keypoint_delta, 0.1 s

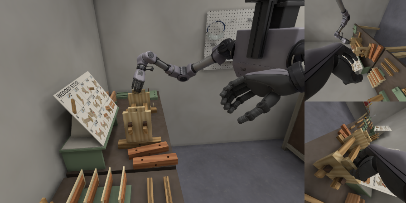R -115 372 1042, -34 94 -1, 10 3 -99, 7, tips 16 35 124, 21 57 125, 5 57 125, -12 56 122, -30 54 109. L 211 211 377, -71 70 -4, 5 0 -100, 46, tips 15 -16 124, 23 -77 125, 5 -77 125, -14 -78 122, -35 -78 109. Base. Camera 1416, -2 40 91, 100 5 0

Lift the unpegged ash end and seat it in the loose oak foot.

R500486506501500501499500514t502528487i499484494m500491496r500495498l500500500 L500500500499500505499500496t500500500i500500500m500500500r500500500l500501500 B500500500
